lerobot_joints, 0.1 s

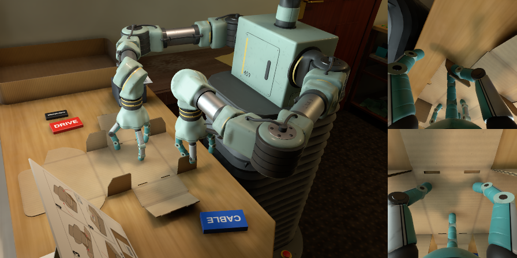R joints 86 18 -90 91 -128 107 68, 506 -42 857, -1 1 -100, -87 49 1, 89, tips 0 -52 147, 45 26 146, -45 26 147. L joints 86 33 -86 120 -124 115 115, 388 115 889, -10 0 -100, 40 92 -4, 38, tips 0 5 145, 59 -33 147, -6 -6 145. Torso joints 303. Base. Camera 773 751 1482, -43 -71 -55, -88 48 6
{"right_j1.pos": 86.0, "right_j2.pos": 18.0, "right_j3.pos": -90.0, "right_j4.pos": 90.9, "right_j5.pos": -127.6, "right_j6.pos": 107.5, "right_j7.pos": 68.2, "right_grip.pos": 62, "right_thumb_x.pos": 0.0, "right_thumb_y.pos": -52.5, "right_thumb_z.pos": 146.5, "right_index_x.pos": 45.1, "right_index_y.pos": 26.2, "right_index_z.pos": 146.5, "right_middle_x.pos": -45.2, "right_middle_y.pos": 26.1, "right_middle_z.pos": 146.6, "left_j1.pos": 86.2, "left_j2.pos": 33.1, "left_j3.pos": -85.5, "left_j4.pos": 119.7, "left_j5.pos": -124.2, "left_j6.pos": 115.1, "left_j7.pos": 114.9, "left_grip.pos": 27, "left_thumb_x.pos": 0.0, "left_thumb_y.pos": 5.4, "left_thumb_z.pos": 145.1, "left_index_x.pos": 58.7, "left_index_y.pos": -33.3, "left_index_z.pos": 146.8, "left_middle_x.pos": -6.2, "left_middle_y.pos": -6.4, "left_middle_z.pos": 144.6, "t1.pos": 303.1, "forward.pos": 0.0, "left.pos": 0.0, "turn_left.pos": 0.0}

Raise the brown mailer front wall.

{"right_j1.pos": 84.8, "right_j2.pos": 17.7, "right_j3.pos": -90.8, "right_j4.pos": 91.0, "right_j5.pos": -129.0, "right_j6.pos": 106.5, "right_j7.pos": 69.1, "right_grip.pos": 67, "right_thumb_x.pos": 0.0, "right_thumb_y.pos": -53.5, "right_thumb_z.pos": 146.7, "right_index_x.pos": 43.2, "right_index_y.pos": 25.2, "right_index_z.pos": 148.4, "right_middle_x.pos": -54.2, "right_middle_y.pos": 30.2, "right_middle_z.pos": 147.6, "left_j1.pos": 86.3, "left_j2.pos": 33.1, "left_j3.pos": -85.5, "left_j4.pos": 119.7, "left_j5.pos": -124.0, "left_j6.pos": 115.2, "left_j7.pos": 114.8, "left_grip.pos": 28, "left_thumb_x.pos": 0.0, "left_thumb_y.pos": -9.4, "left_thumb_z.pos": 135.0, "left_index_x.pos": 58.7, "left_index_y.pos": -33.1, "left_index_z.pos": 146.9, "left_middle_x.pos": 6.3, "left_middle_y.pos": 4.1, "left_middle_z.pos": 136.0, "t1.pos": 302.6, "forward.pos": 0.0, "left.pos": 0.1, "turn_left.pos": 0.0}
